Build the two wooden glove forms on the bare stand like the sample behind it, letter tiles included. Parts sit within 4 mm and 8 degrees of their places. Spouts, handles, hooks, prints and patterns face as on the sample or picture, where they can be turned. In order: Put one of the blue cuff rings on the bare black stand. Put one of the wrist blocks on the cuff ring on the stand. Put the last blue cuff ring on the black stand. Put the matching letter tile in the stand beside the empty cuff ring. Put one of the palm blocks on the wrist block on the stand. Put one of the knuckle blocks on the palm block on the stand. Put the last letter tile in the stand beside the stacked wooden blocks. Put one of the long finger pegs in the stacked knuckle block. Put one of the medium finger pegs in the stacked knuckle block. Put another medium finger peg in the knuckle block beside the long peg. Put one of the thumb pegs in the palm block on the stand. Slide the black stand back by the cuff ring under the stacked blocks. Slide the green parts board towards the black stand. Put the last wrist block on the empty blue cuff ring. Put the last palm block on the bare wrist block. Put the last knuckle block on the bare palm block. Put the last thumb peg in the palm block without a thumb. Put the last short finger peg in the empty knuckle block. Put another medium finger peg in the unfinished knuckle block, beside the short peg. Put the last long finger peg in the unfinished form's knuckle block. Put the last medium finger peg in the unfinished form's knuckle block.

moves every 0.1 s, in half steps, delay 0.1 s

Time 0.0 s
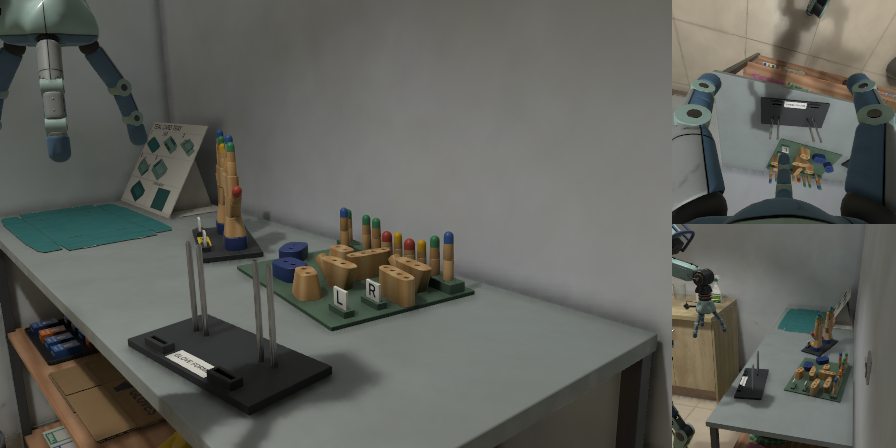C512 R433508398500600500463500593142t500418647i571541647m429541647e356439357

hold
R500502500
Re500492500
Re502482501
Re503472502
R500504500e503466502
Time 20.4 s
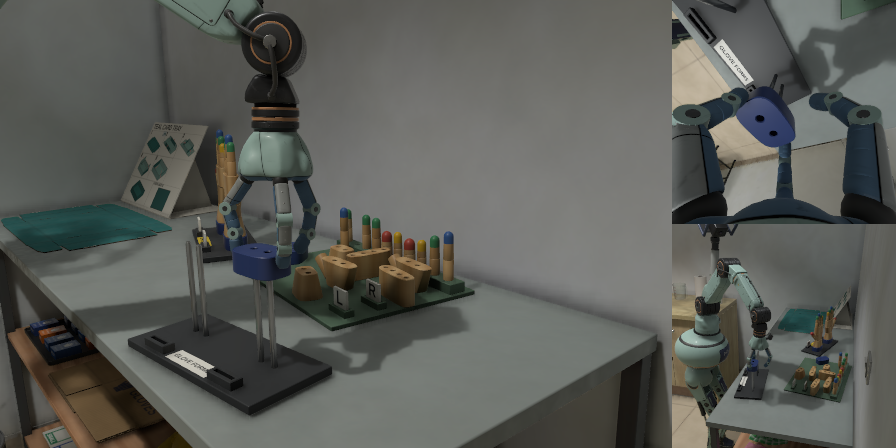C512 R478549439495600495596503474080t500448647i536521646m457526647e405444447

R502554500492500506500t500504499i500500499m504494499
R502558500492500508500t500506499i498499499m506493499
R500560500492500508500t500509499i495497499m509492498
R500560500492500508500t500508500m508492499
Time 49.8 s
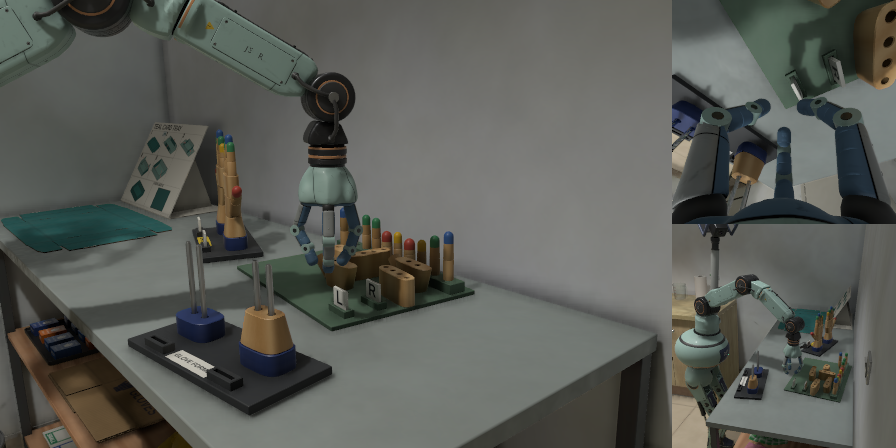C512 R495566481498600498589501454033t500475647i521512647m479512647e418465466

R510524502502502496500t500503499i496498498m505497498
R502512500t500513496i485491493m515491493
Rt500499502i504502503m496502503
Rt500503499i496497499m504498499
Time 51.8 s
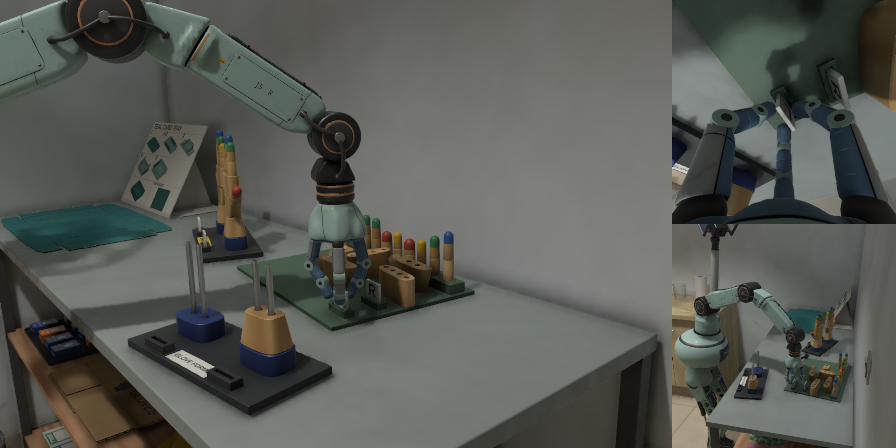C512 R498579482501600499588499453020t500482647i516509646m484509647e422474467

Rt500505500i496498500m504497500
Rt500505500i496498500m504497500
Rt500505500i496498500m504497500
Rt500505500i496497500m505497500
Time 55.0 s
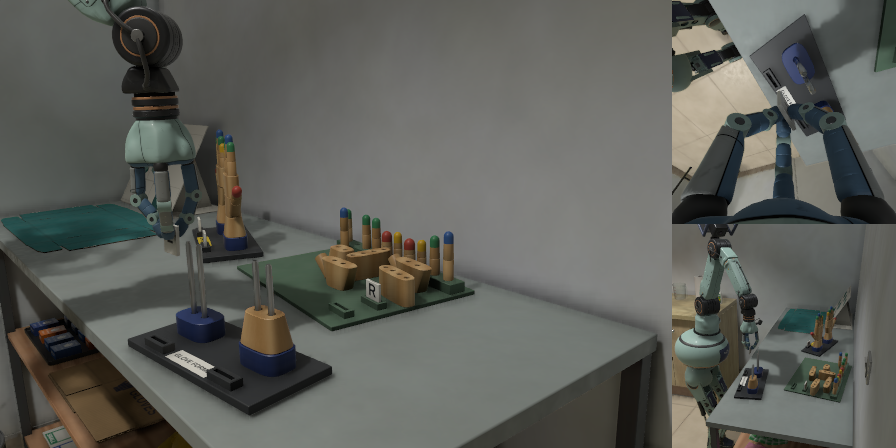C512 R438546452501600500596499474004t500492646i511507647m492504647e374423452

R474602486498498500500
R486592494
R494576498
R498550498
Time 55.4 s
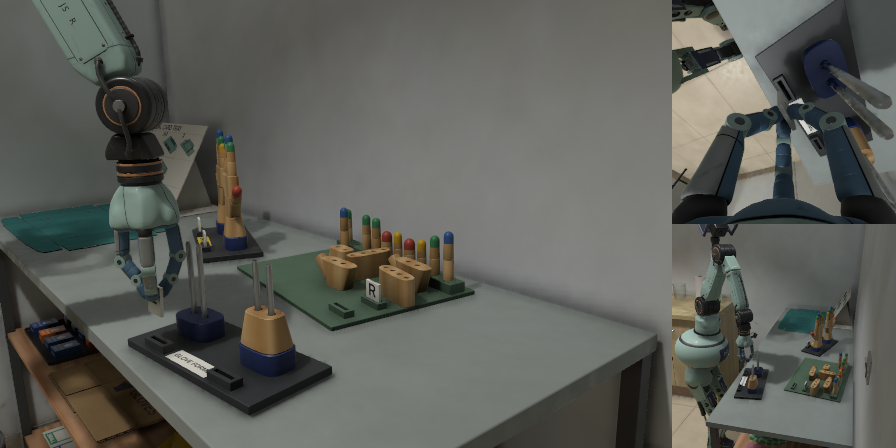C512 R433566449500600499597500475004t500492646i511507647m492504647e385429452

R500528500
R500512500
hold
hold
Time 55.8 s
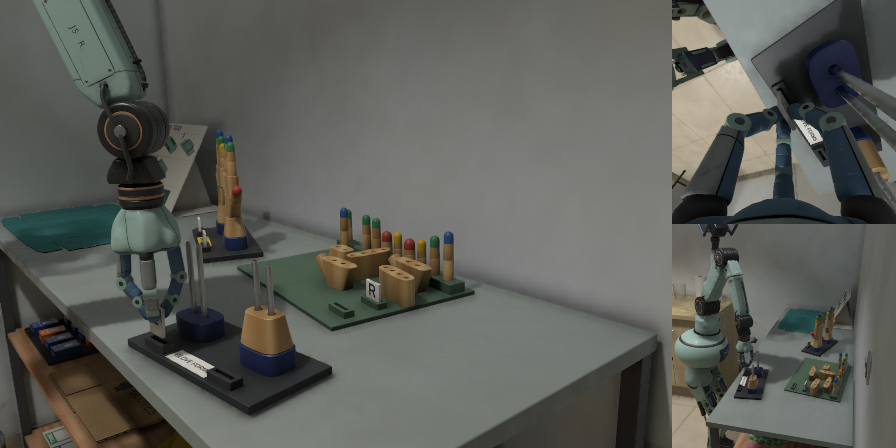C512 R433572449500600499597499475004t500492646i511507647m492504647e391433452

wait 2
R502504500500494500500
R502508502500490500500
R502510502500492500500
R500510500
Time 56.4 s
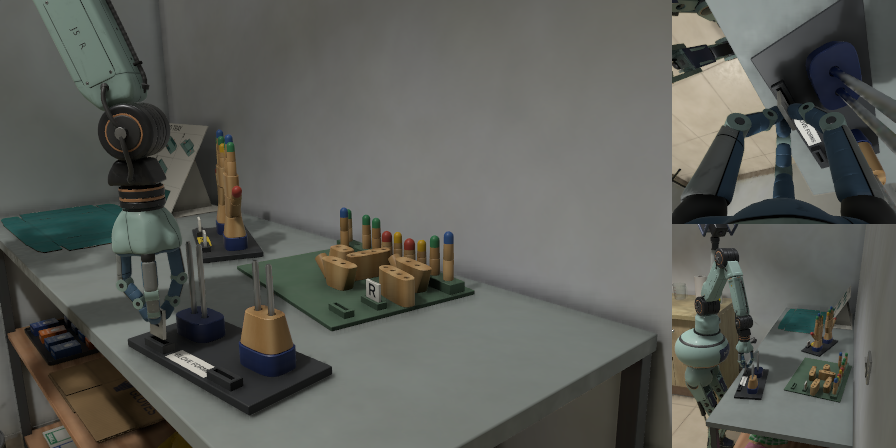C512 R433573450501600499598499479004t500492646i511507647m492504647e392433452

R498512498
R498510496
hold
hold
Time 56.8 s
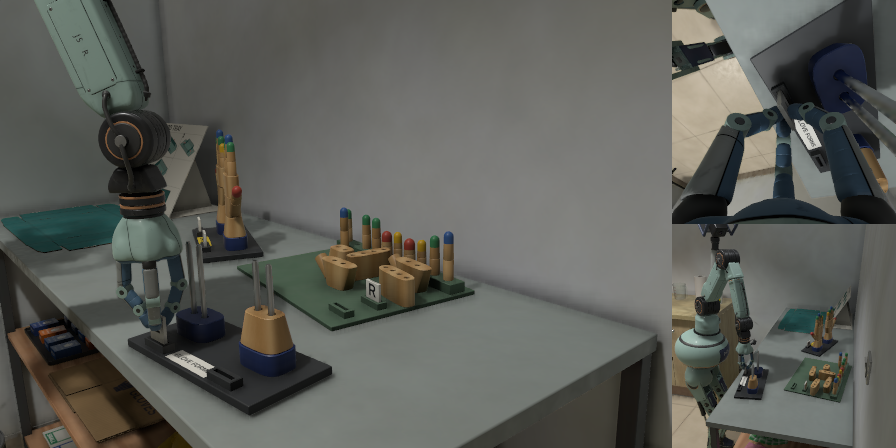C512 R433575449501600499598499481004t500492646i511507647m492504647e394435452

R498500500
hold
hold
R500504500
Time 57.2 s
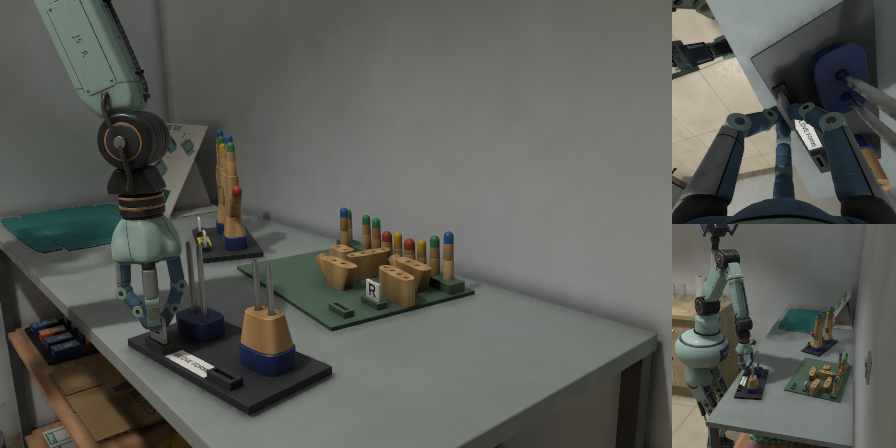C512 R433575449501600499598499481004t500492646i511507647m492504647e394435452

R500508500
R500510500
R500508500
hold
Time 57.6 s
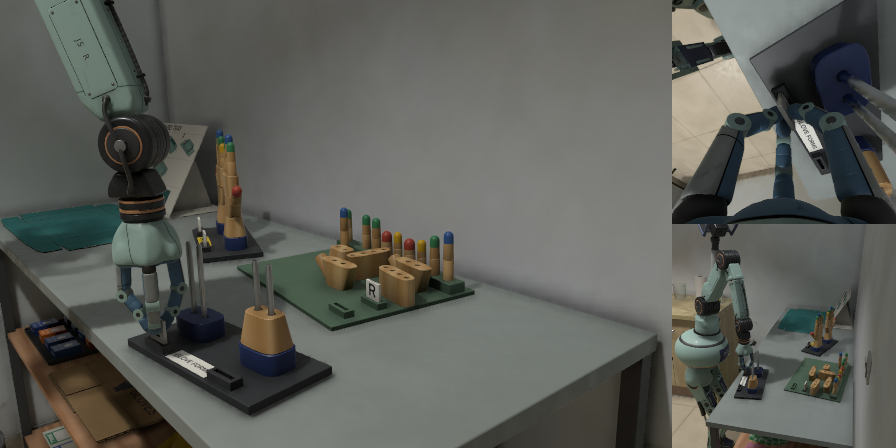C512 R433577449501600499598499481004t500492646i511507647m492504647e395435452

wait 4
Rt500502499i496498498m503499499
Rt500501500i499500500m501500500
Rt500498500i502501500m498501500
Rt500496500i504502500m496502500
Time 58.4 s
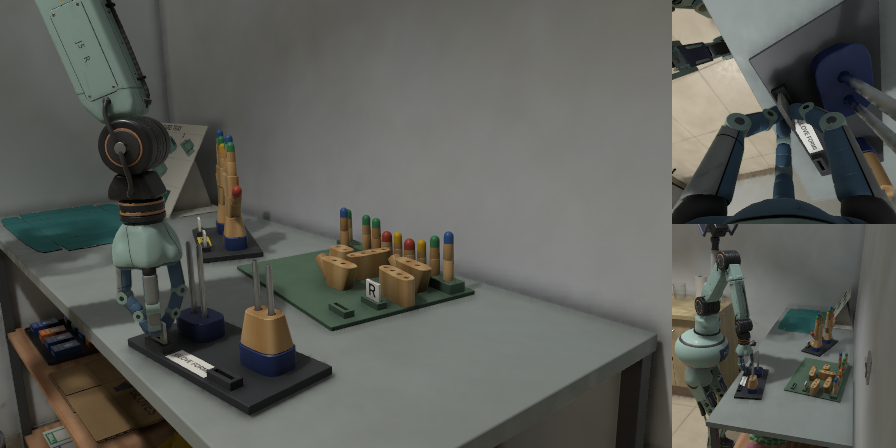C512 R433577449501600499598499481004t500492647i512507647m492504647e395436452

Rt500489499i507504499m491505499
Rt500490500i507504499m492505500
Rt500493500i502501499m495504500
hold
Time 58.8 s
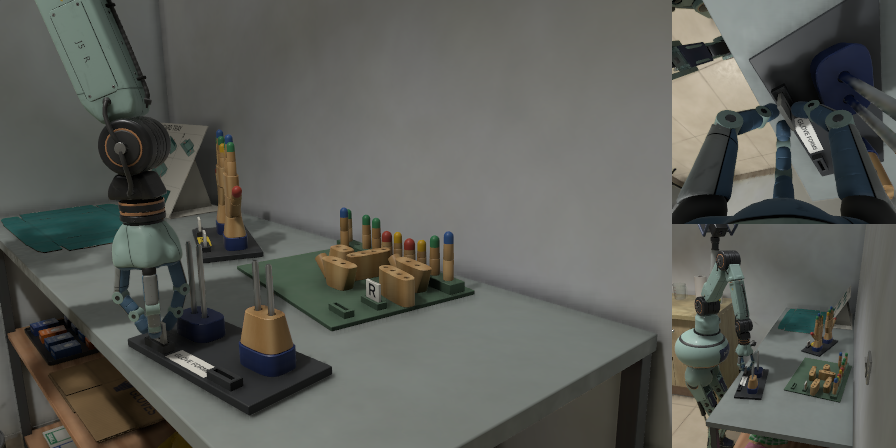C512 R433577449501600499598499481016t500485646i516509647m487506646e395436452

R500490500i498499500
R500474500
R500452500t500488500i510506500m489506500
R500432500t500485500i513507500m486508500
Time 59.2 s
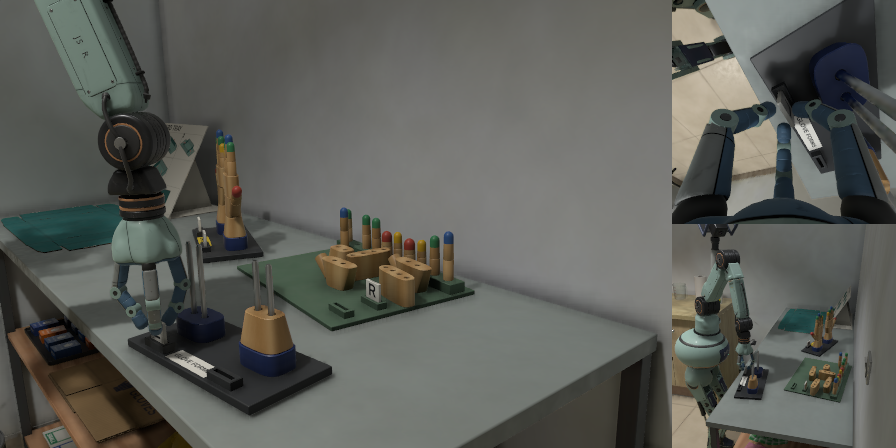C512 R433576449501600499598499481022t500481646i517510646m484509647e393434452

R500414500
R500400500m493504500
R500400500
R500412500i501501500
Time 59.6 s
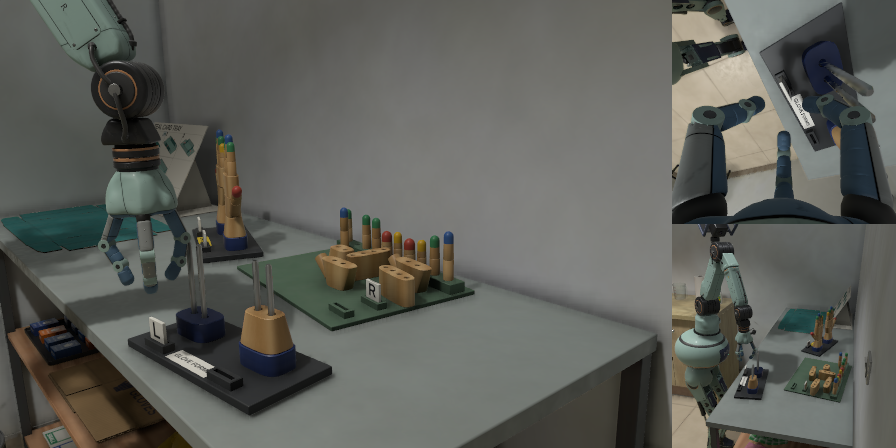C512 R433557449501600499598499481051t500466646i529516646m471517647e378425451

R500436500
R500460500
R500480500
hold
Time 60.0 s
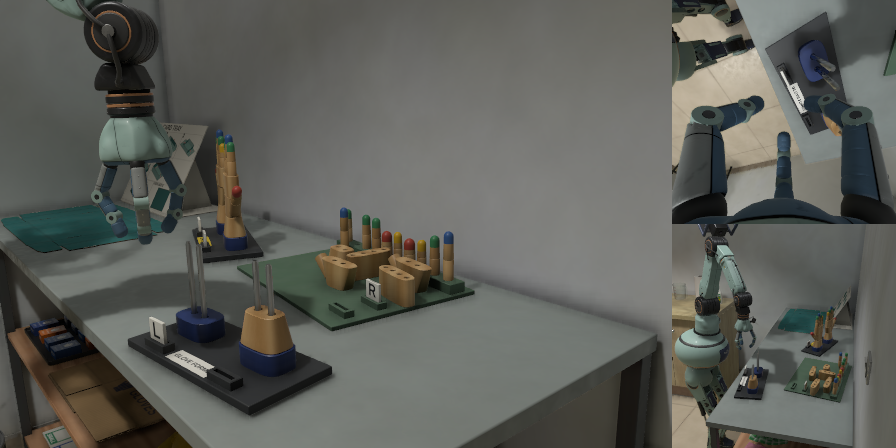C512 R433542449501600499598499481052t500466646i530517646m470517647e367421451

hold
hold
B500498500
B500493500
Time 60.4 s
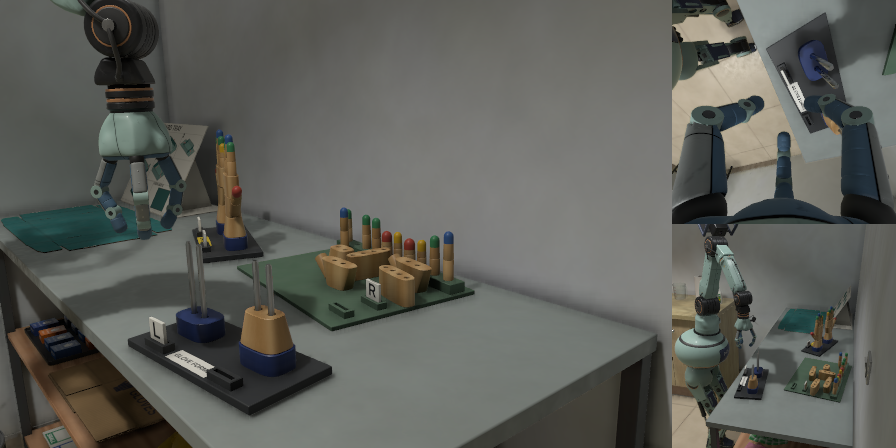C512 R433541449501600499598499481052t500466646i530517646m470517647e367421451

B499487500
B499480500
B499474500
B498470500
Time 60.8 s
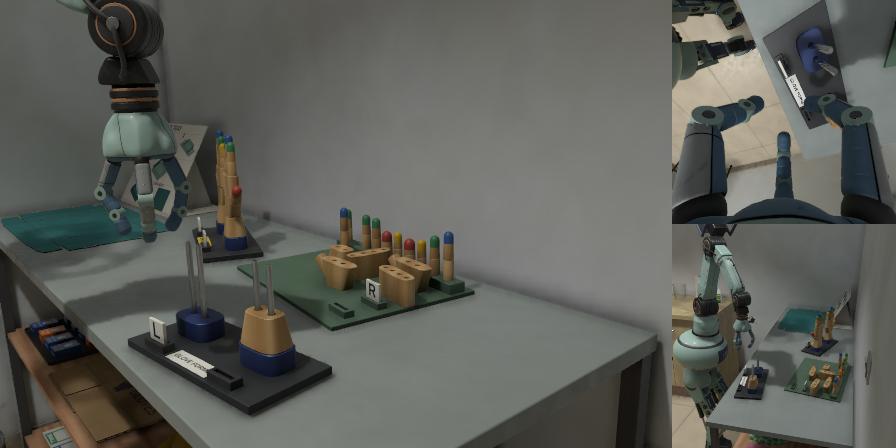C512 R436541444501600499598499481052t500466646i530517646m470517647e370421447

B498467500
B498467500
B498468500
B499470500
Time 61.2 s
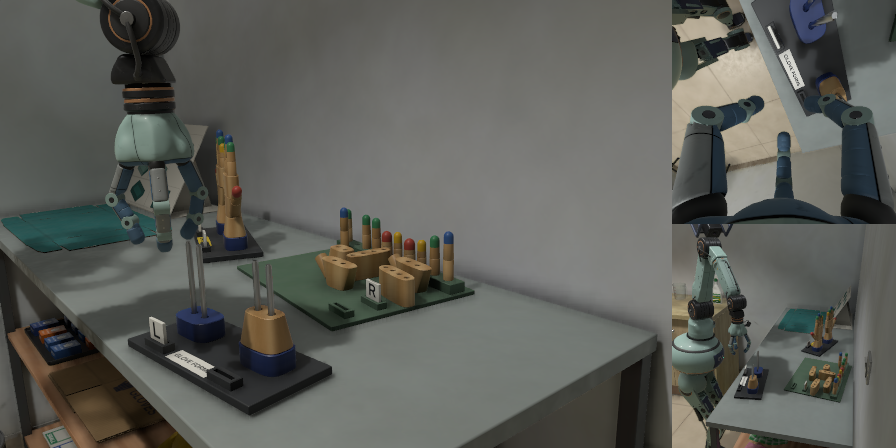C512 R445541432501600499598499481052t500466646i530517646m470517647e378421435

B499474500
B499479501
B499485501
B500491500
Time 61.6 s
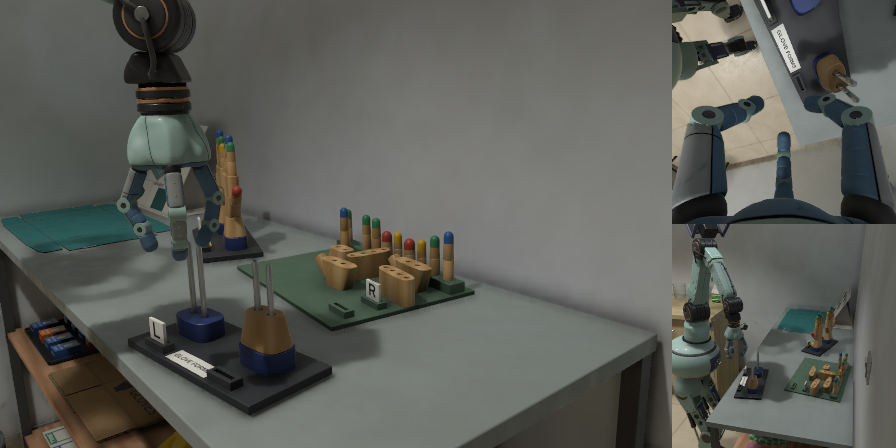C512 R451541424500600499598499481052t500466646i530517646m470517647e385421426

hold
hold
hold
hold
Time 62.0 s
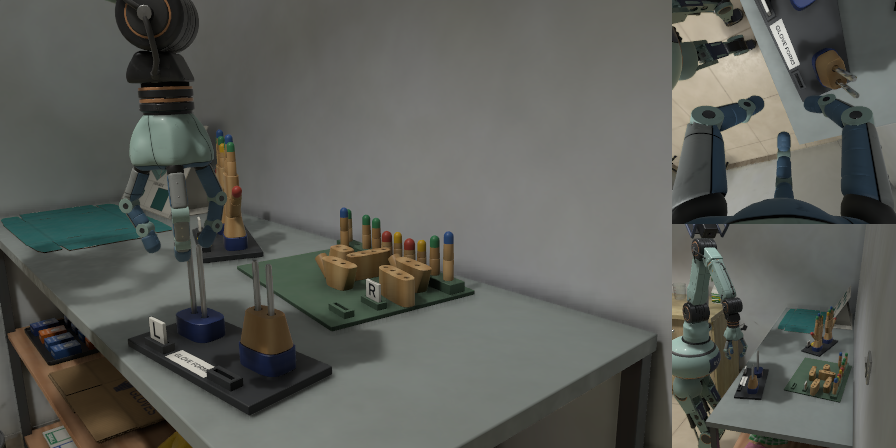C512 R452541422501600499598499481052t500466646i530517646m470517647e386421424

hold
hold
hold
R506500514500496500500
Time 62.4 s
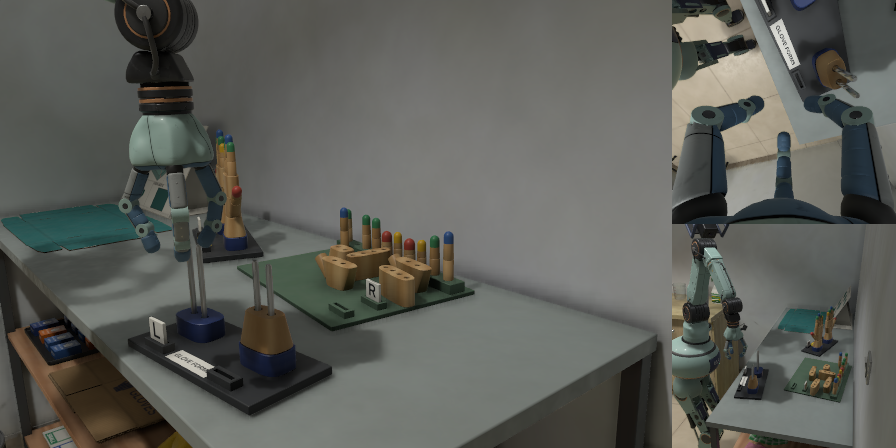C512 R452541422501600499598499481052t500466646i530517646m470517647e386421424

R515500530500492500500
R523500550500488500500
R531502567500484500500
R539502583500480500500
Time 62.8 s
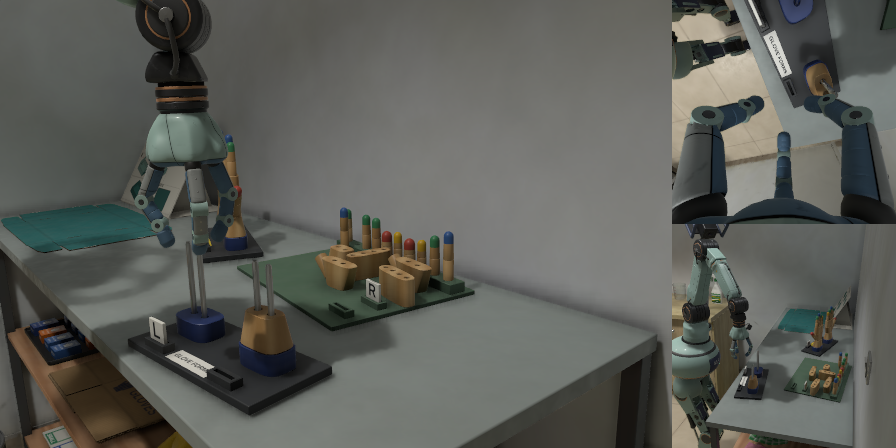C512 R456541430501600499599499488053t500466646i530517646m470517647e388421426

R546504593502478500500
R546506595502478500500
R544508595502478500500
R544512595502478500500
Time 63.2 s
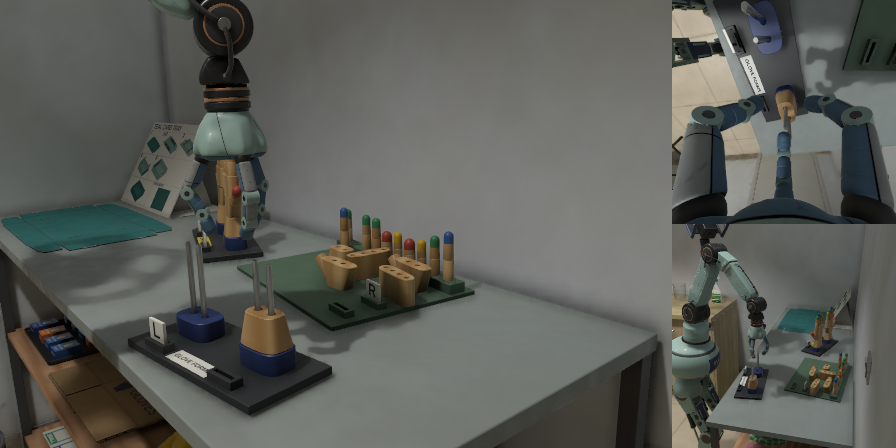C512 R465542450500600499600500504053t500466646i530517646m470517647e397426432

R546514595502478500500
R546516593502478500500
R546520593502476500500
R544524593500476498500
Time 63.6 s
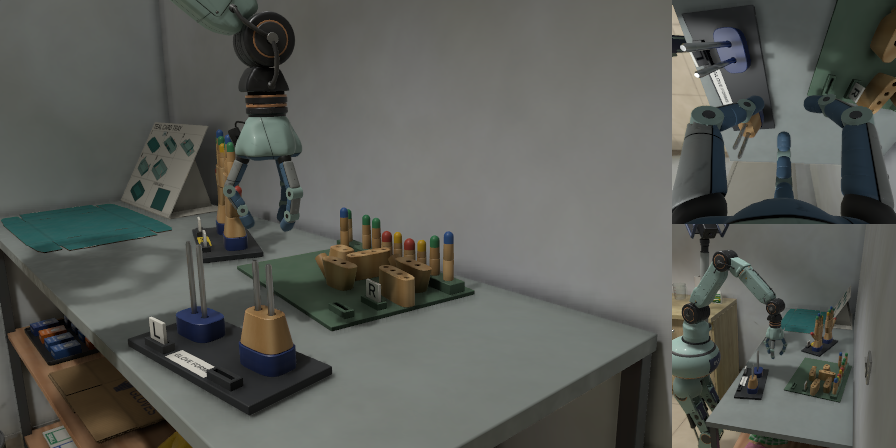C512 R475545471500600499598501521053t500466646i530517646m470517647e407434442

R544528591500478498500
R544532589502480498500
R542536587502480500500
R542540587502478500500
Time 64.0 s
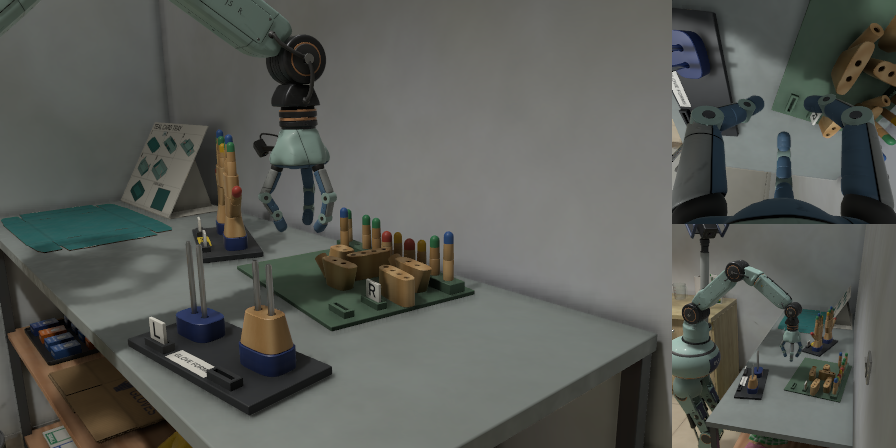C512 R485552492500600499593500537053t500466646i530517646m470517647e417446453

R542544587502478498500
R541546585502480498500
R539544581502482498500
R533538567502484498500
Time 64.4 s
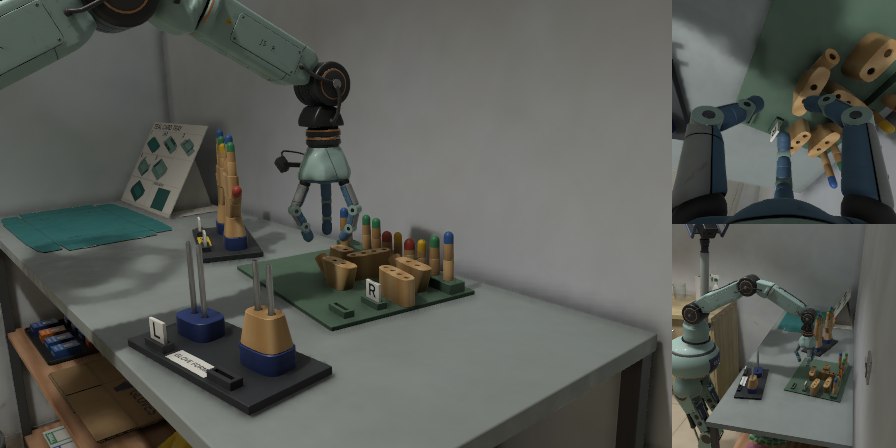C512 R494561511500600499586500551053t500466646i530517646m470517647e425464464

R525534552502488498500
R514526526
R504518508500498498500
R500508500
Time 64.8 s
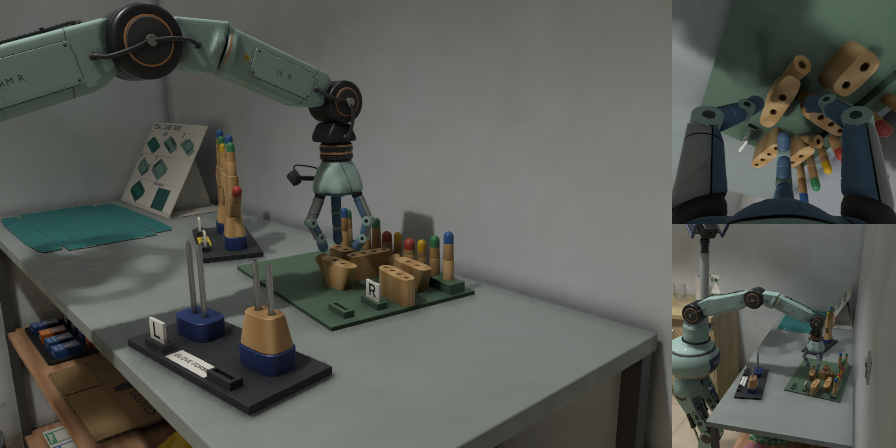C512 R498568520501600500582500557053t500466646i530517646m470517647e430481471

R500504500
hold
hold
hold
R502512500502500500500
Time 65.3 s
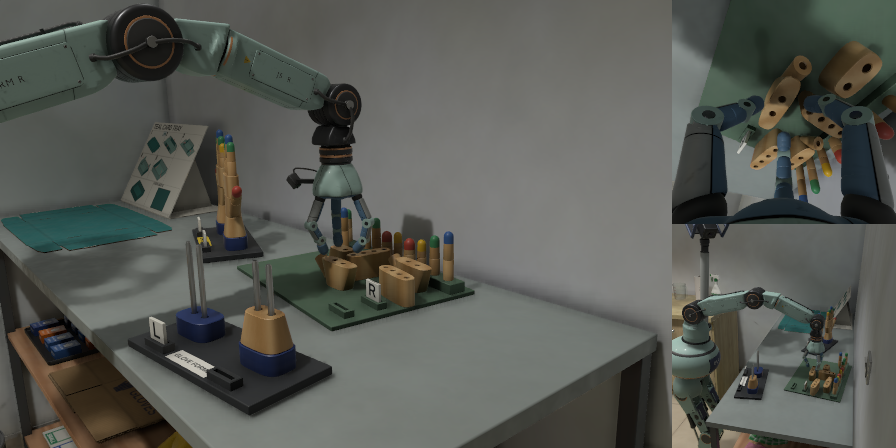C512 R498569520501600499582499558053t500466646i530517646m470517647e430481471

R502528500
R502538500
R500538500
R500528500
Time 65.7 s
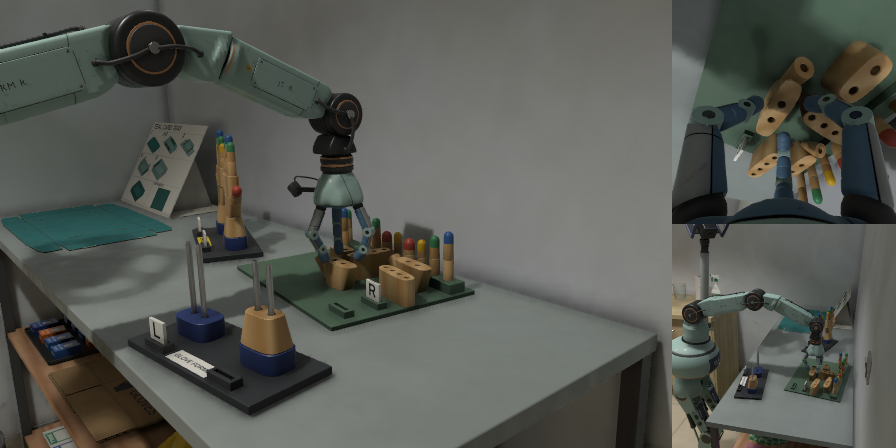C512 R498574520501600500582499558053t500466646i530517646m470517647e430484472

R500518500
R500508500
R500502500
hold
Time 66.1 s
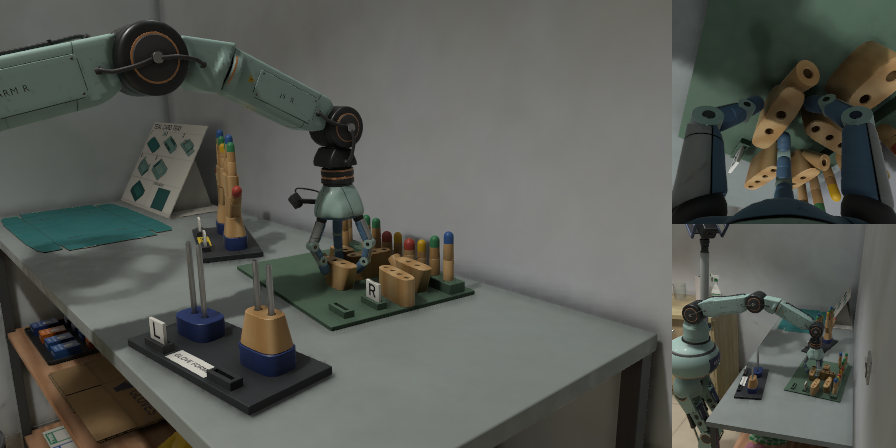C512 R498578520501600500582499558053t500466646i530517646m470517647e431486472

Rt500505500i496498500m505497500
hold
Ri496498500
Rt500505500i496497500m505497500
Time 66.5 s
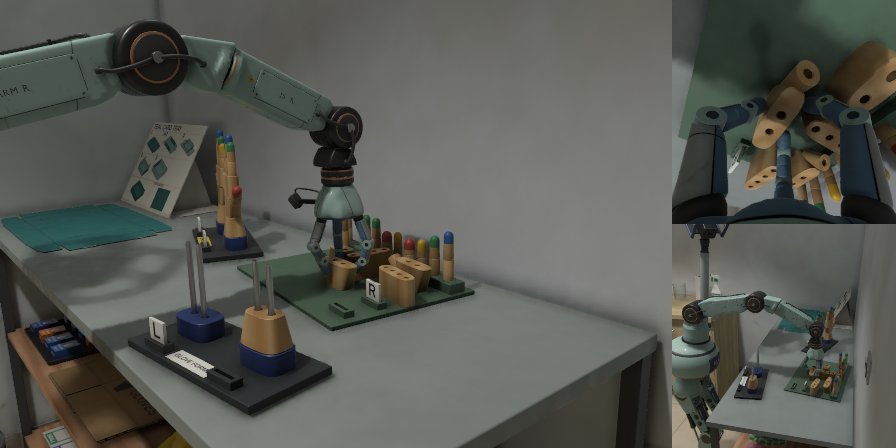C512 R498578520501600500582499558045t500470646i527516646m474515647e431486472

Rt500505500i496497500m505497500
Rt500499500m501500500
Rt500502500i499499500m503498499
Rt500505498i495497498m507495497
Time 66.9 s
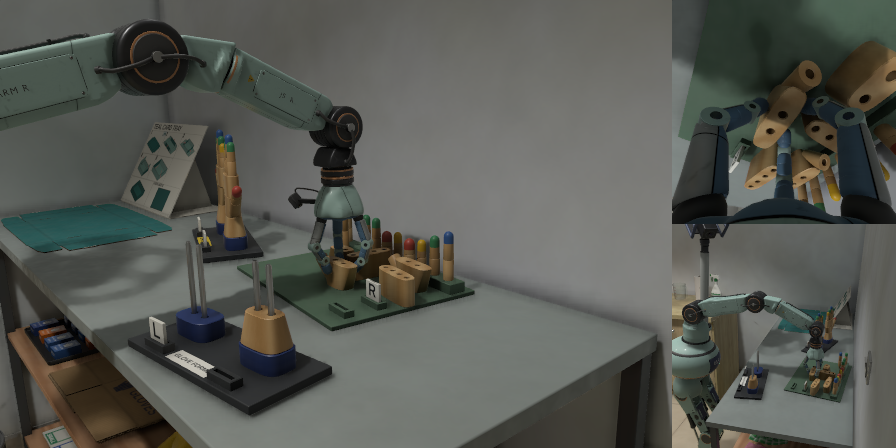C512 R498578520501600500582499558041t500471647i524514647m475515647e431486472

Rt500509497i493496497m509494496
hold
Rt500508498i493495498m508493497
Ri494495498
Ri495495498m506493498
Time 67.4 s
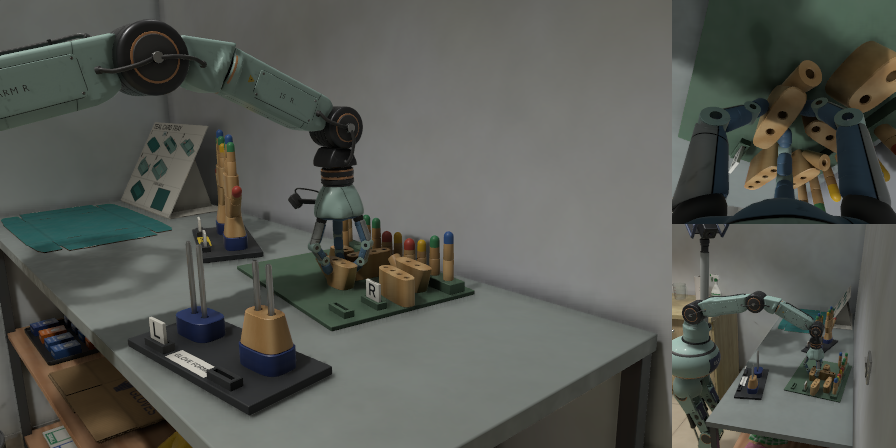C512 R498578520501600500582499558037t500472647i522513646m478514646e431486472

R500498500
R500484500
R500470498500502500500
R496462486500514500500
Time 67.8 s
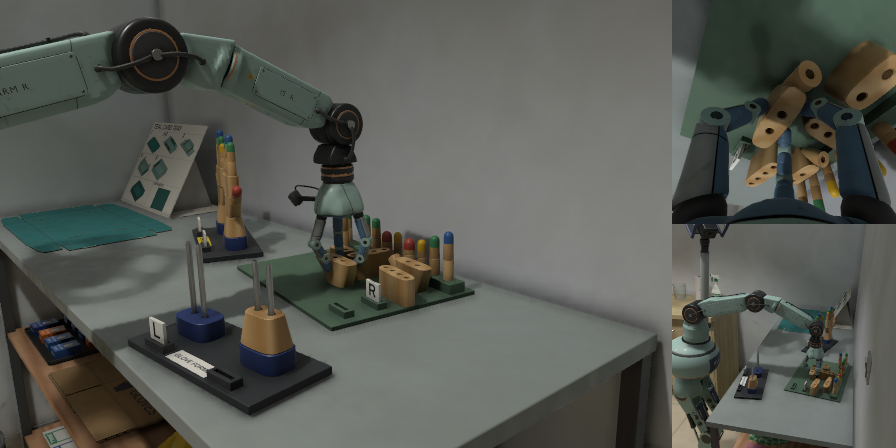C512 R499576520501600500582499557037t500472647i521513646m478513647e431485472

R492462472500526502500
R489466464500534502500
R489472460500536500500t500508497i496494498m505493497
R489478462500536500500
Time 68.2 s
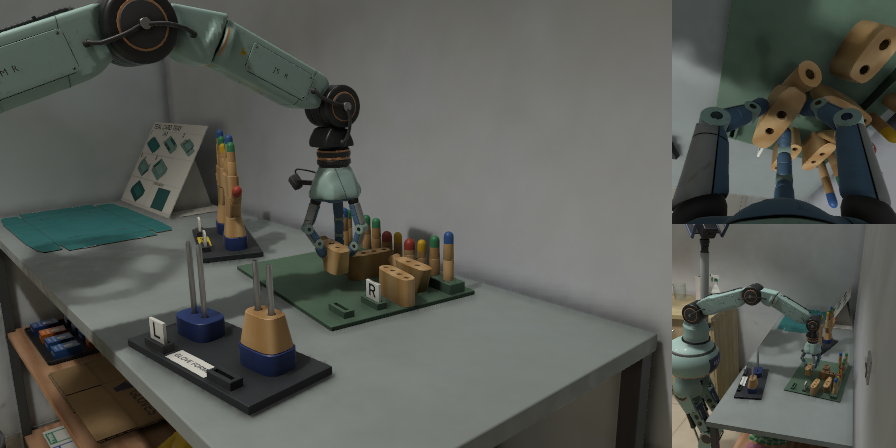C512 R497568514501600501592499539037t500472647i521513646m478513647e429476468

R489480462500538500500
R489482462500538502500
R489482462500536502500
R489484460500538500500
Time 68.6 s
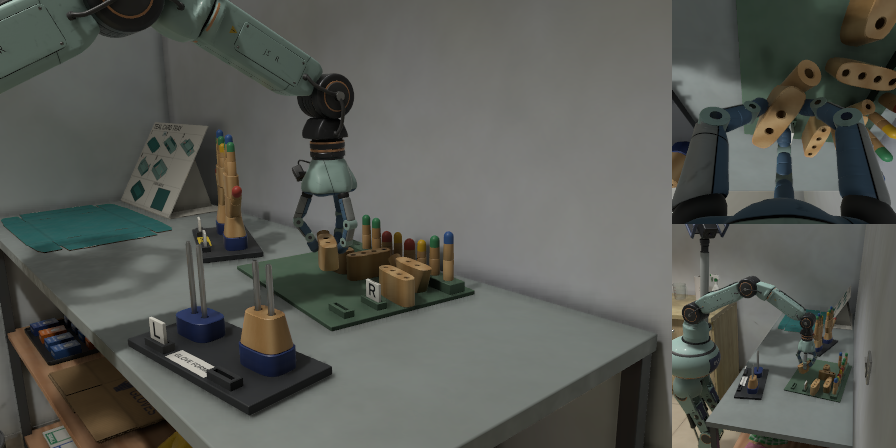C512 R494564505501600501599499512037t500471647i522513646m478513646e427466464

R489484462498536500500
R489484462498536502500t500509497i497495498m504493498
R489486462500538502500
R489486462500536500500
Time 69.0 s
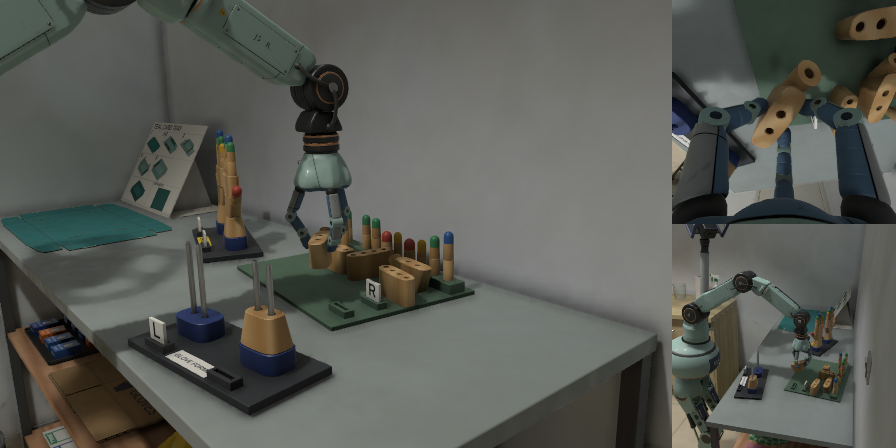C512 R492561497501600500599500484037t500471647i522512646m478513646e425459459

R489484460500536500500
R489484462500536500500
R489484462500538500500
R487486462498538502500
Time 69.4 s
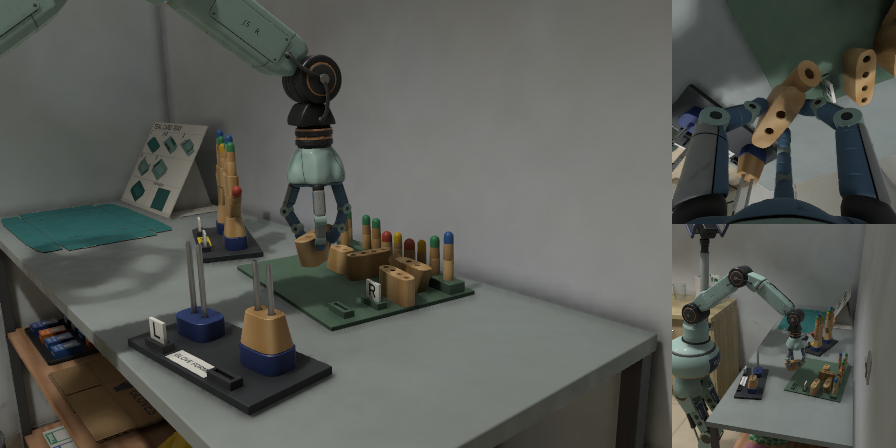C512 R490558488501600501590499457037t500471647i522513646m478513647e422452454

R489486462498536502500
R489484462500536500500
R489484462500538500500
R489484462500538500500i498494499
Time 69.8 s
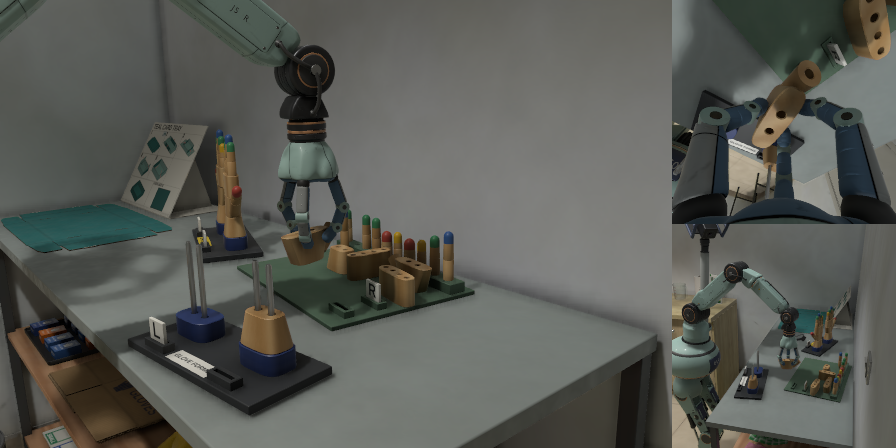C512 R487554480501600500574500433037t500471647i522513646m478513647e419447450

R489486462500536500500
R489486462498536500500
R489486462498536502500
R489486462500536502500
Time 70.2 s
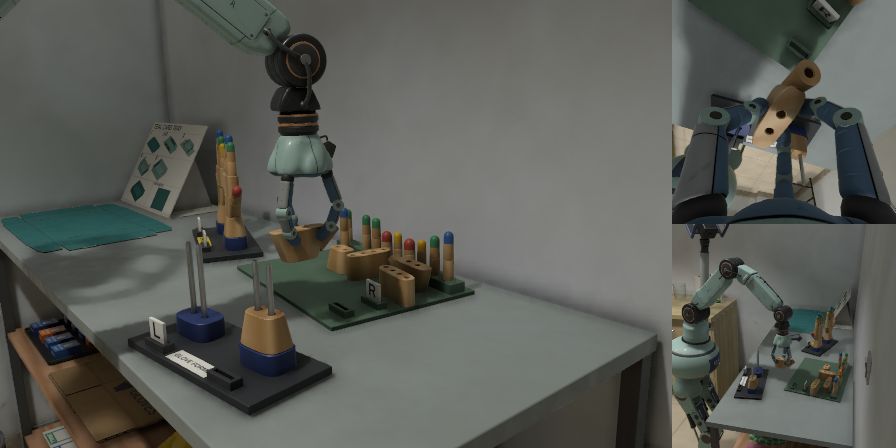C512 R485552473501600500556499417037t500471647i522512646m478513647e416442445

R489484462500536500500
R489484462500538500500
R489484462500538500500
R489486462498536500500
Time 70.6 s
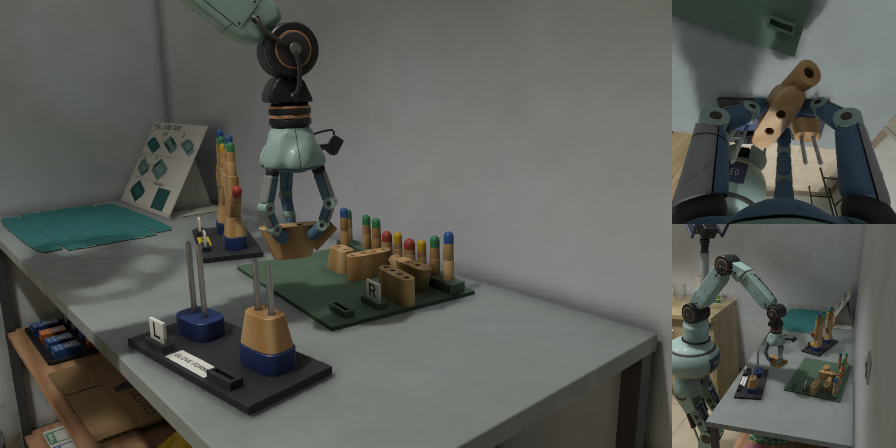C512 R483548463500600500527500404037t500471647i522512646m478513647e413438441

R489486460498536500500
R489486462500538500500
R489484462500538500500
R487484460500536502500
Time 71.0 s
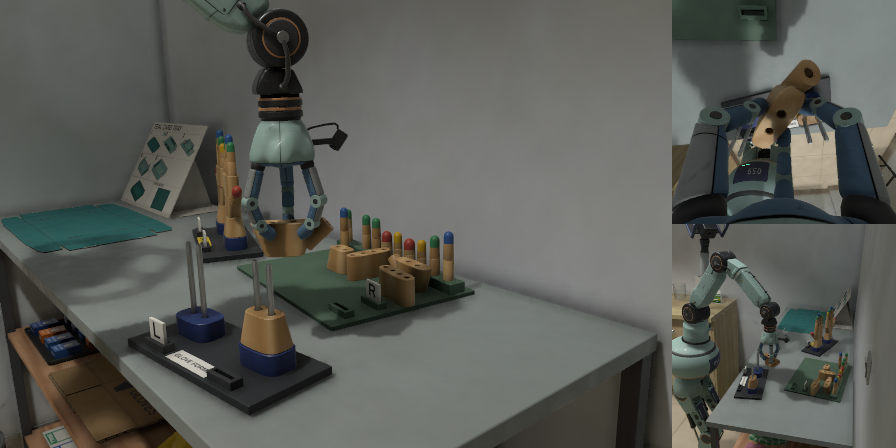C512 R480545455501600500499500400037t500471647i522512646m478513647e410434437

R489484462500536502500
R489486462498538500500
R489486462498536500500
R489484462500536500500
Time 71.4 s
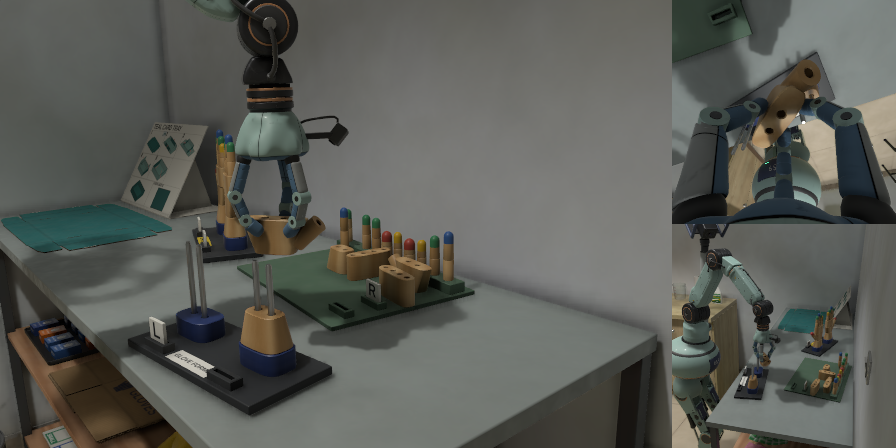C512 R478542447500600500474500403037t500471647i522512646m478513647e407431433

R489486462500536500500
R489484462498538500500
R489486464498536502500
R491488466500534500500
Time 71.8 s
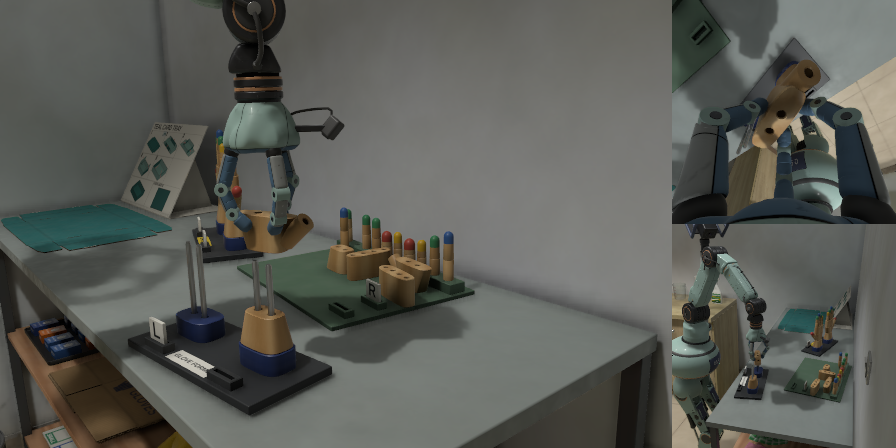C512 R475538438500600499445499417037t500471647i522512646m478513647e403429429

R491494468500530500500
R494504480500520500500
R498512492
R500510498
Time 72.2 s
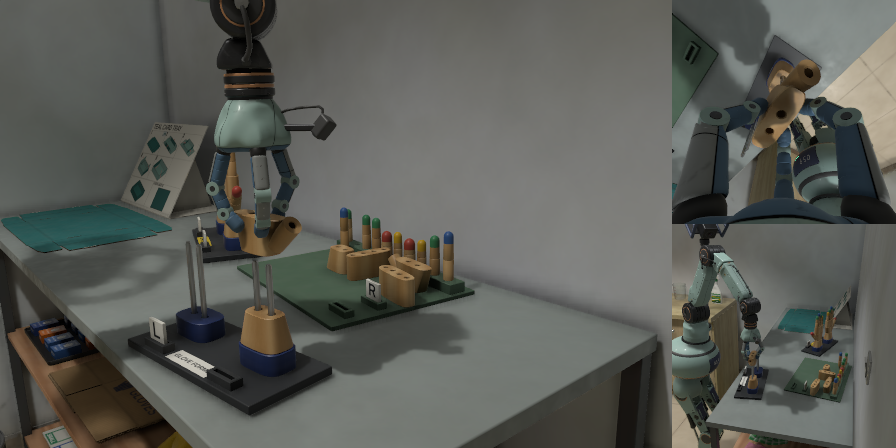C512 R474538432500600500431500428037t500471647i522512646m478513647e401427427

hold
hold
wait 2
R500506502500498498500
R498512502
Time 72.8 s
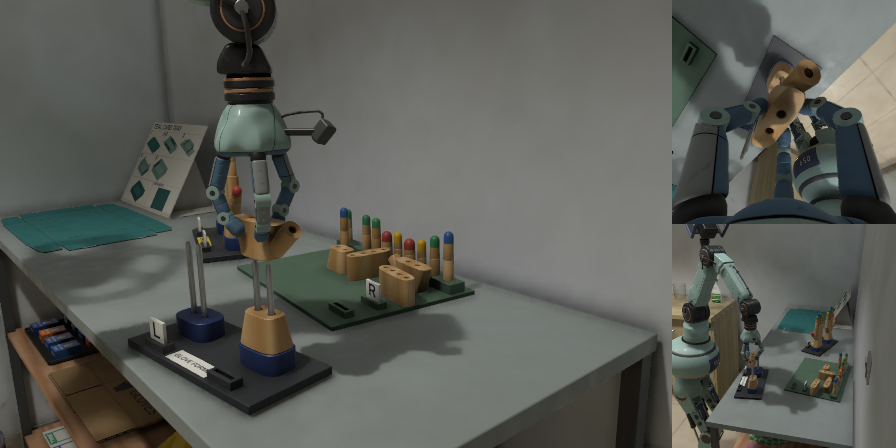C512 R474539432500600500431500428037t500471647i522512646m478513647e402428427

R498514500502498498500
R498512500
R500512500
R500510500
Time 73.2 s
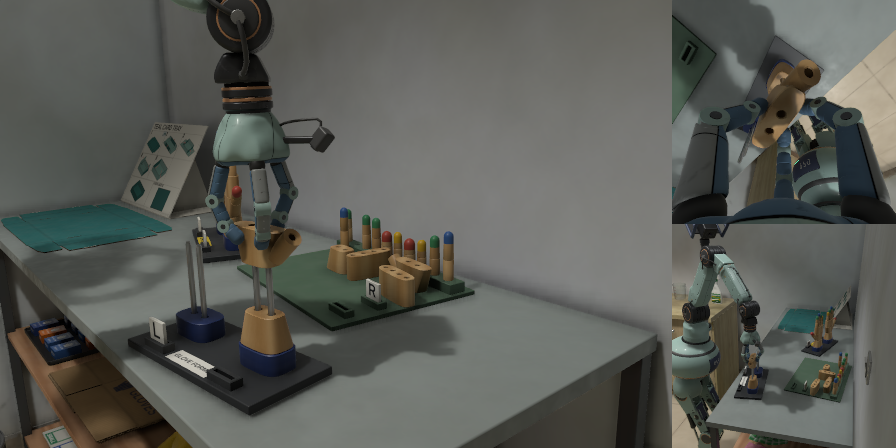C512 R473542432501600501432501427037t500471647i522512646m478513647e402428427

R500506500
hold
hold
R500512500
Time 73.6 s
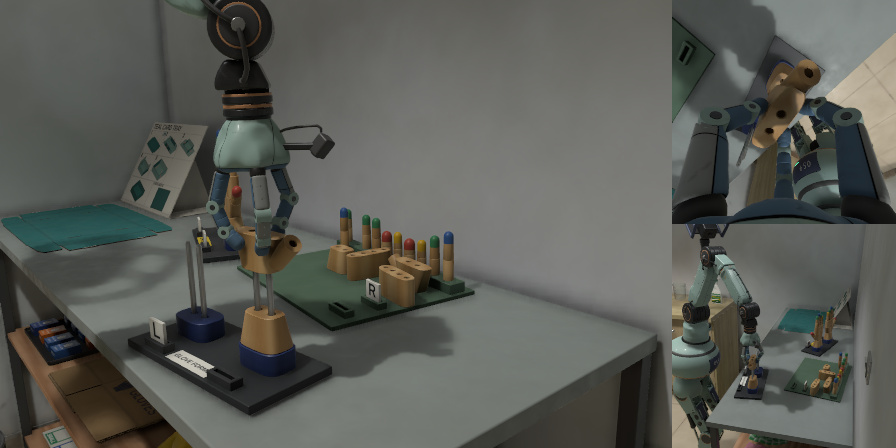C512 R473543432501600501432501427037t500471647i522512646m478513647e403428427

R500528500
R500544500
R500552500
R500546500
